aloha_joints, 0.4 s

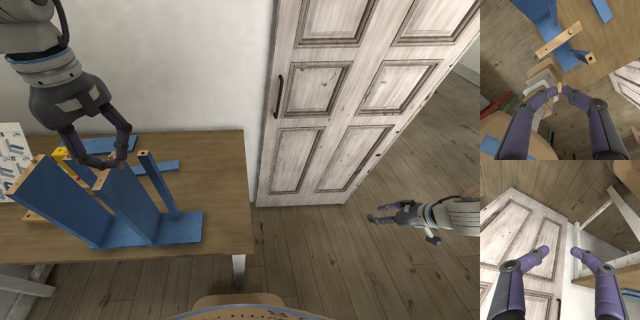R joints 26 81 -62 102 -25 -10 -22, 372 -462 84, 48 17 -86, -46 88 -9, 34, tips 0 -26 146, 0 25 146. L joints 144 26 -118 112 -70 43 -36, 336 209 417, 0 -1 -100, 87 -49 0, 3, tips 0 10 146, 0 -9 146. Torso joints 607. Base. Camera 94 -6 674, 66 -2 -75, -4 -100 0
[2.517, 0.446, -2.060, 1.958, -1.214, 0.757, -0.636, 0.02, 0.000, 0.010, 0.146, 0.000, -0.009, 0.146, 0.462, 1.407, -1.091, 1.773, -0.432, -0.182, -0.389, 0.27, 0.000, -0.026, 0.146, 0.000, 0.025, 0.146, 0.607, 0.000, 0.000, 0.000]

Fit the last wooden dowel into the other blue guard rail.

[2.437, 0.374, -2.129, 1.788, -1.205, 0.730, -0.753, 0.00, 0.000, 0.003, 0.144, 0.000, 0.000, 0.143, 0.463, 1.405, -1.090, 1.770, -0.435, -0.181, -0.390, 0.27, 0.000, -0.026, 0.146, 0.000, 0.025, 0.147, 0.607, 0.000, 0.000, 0.000]
